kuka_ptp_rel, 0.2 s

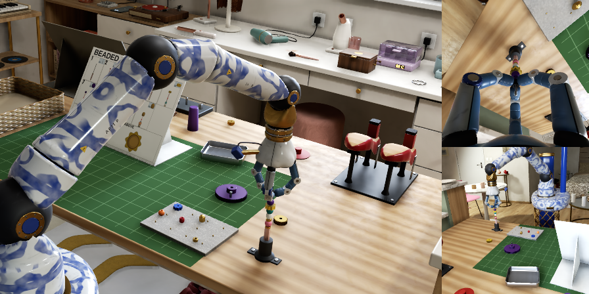R joints 30 44 -8 70 6 65 -39, 528 -329 168, 1 -1 -100, 100 1 1, 8, tips 0 -12 131, 11 6 131, -11 6 131. Torso joints 541. Camera -620 -546 815, 87 26 -42, 32 -95 7

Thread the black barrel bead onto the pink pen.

PTP_REL {A1 -0.02, A2 0.28, A3 0.05, A4 0.52, A5 0.03, A6 -0.81, A7 0.00}
GRIP(0.0)
